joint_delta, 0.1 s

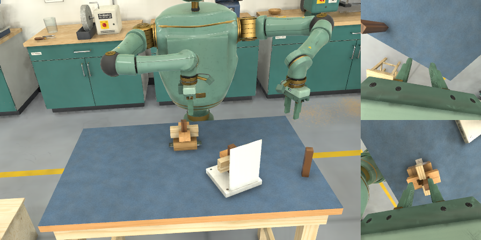R joints 93 24 -90 117 -129 109 152, 378 -53 172, 1 1 -100, 100 -7 1, 34. L joints 114 60 -116 105 123 -94 0, 463 333 172, -1 1 -100, -94 -34 0, 42. Torso joints 341. Base. Camera 1488 -95 785, -86 0 -51, 3 100 -6

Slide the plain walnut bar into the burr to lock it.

R548569544555549552510500 L489411483338537529663500 T498 B500500500
